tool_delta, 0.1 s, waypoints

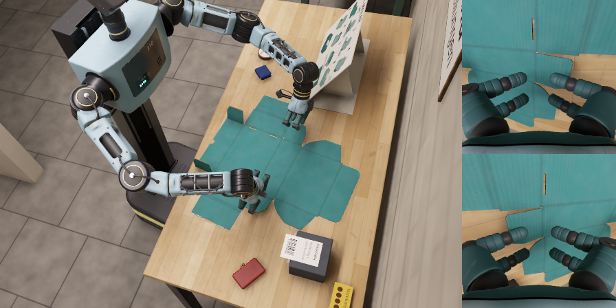R -42 1259 644, 16 94 30, 45 -34 82, 28, tips 19 -21 108, 19 23 109, -19 23 109, -19 -22 109. L 105 1258 911, -16 94 -30, 45 34 82, 28, tips 19 21 108, 19 -23 109, -19 -23 109, -19 22 109. Base. Camera 2119, -9 84 54, 99 10 0

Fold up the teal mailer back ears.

R500470509500500500501t500499500i500500500m500500500r500500501 L500531510500500500501t500501501i500499501m500500500r500501500 B500500500
